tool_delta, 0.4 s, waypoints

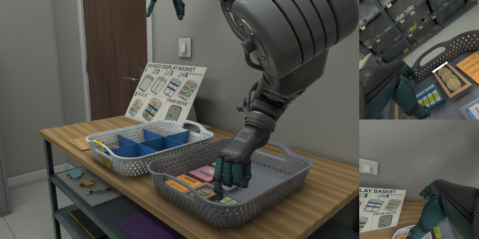R -57 -96 1184, -7 100 6, 99 7 14, 96, tips 15 -12 123, 21 106 124, 4 106 125, -13 107 122. L 115 305 599, 0 100 0, 75 1 66, 45, tips 15 -6 124, 15 -88 125, 6 -44 75, -10 -40 66. Base. Camera 367, 0 25 97, 100 0 0

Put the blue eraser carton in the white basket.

L500498542500500499501t500500500i500500500m500500500r500500500 B500500500
